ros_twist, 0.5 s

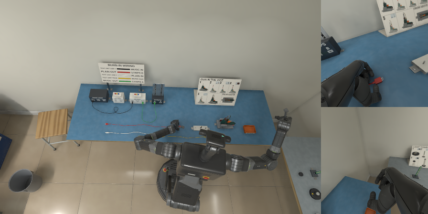R 459 -600 420, 63 13 -77, 19 -98 -1, 13, tips 18 27 106, 17 67 108, 6 44 74, -10 40 66, -22 39 60. L 403 146 1, 7 -40 -91, -99 -15 -1, 14, tips 17 -27 107, 17 -68 108, 6 -43 74, -10 -40 66, -21 -39 60. Base. Camera -375 279 1710, 49 4 -87, 18 -98 5

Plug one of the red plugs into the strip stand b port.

right_twist: {linear: {x: -0.001, y: 0.001, z: 0.001}, angular: {x: 0.00, y: 0.00, z: 0.00}}
right_gripper: {position: 0.013}
right_thumb: {thumb_x: 0.000, thumb_y: 0.000, thumb_z: 0.000}
right_index: {index_x: 0.000, index_y: 0.000, index_z: 0.000}
right_middle: {middle_x: 0.000, middle_y: 0.000, middle_z: 0.000}
right_ring: {ring_x: 0.000, ring_y: 0.000, ring_z: 0.000}
right_little: {little_x: 0.000, little_y: 0.000, little_z: 0.000}
left_twist: {linear: {x: 0.001, y: 0.002, z: -0.009}, angular: {x: 0.02, y: 0.01, z: 0.00}}
left_gripper: {position: 0.011}
left_thumb: {thumb_x: 0.000, thumb_y: -0.007, thumb_z: 0.000}
left_index: {index_x: 0.000, index_y: 0.006, index_z: 0.000}
left_middle: {middle_x: 0.000, middle_y: 0.000, middle_z: 0.000}
left_ring: {ring_x: 0.000, ring_y: 0.000, ring_z: 0.000}
left_little: {little_x: 0.000, little_y: 0.000, little_z: 0.000}
cmd_vel: {linear: {x: 0.000, y: 0.000}, angular: {z: 0.000}}
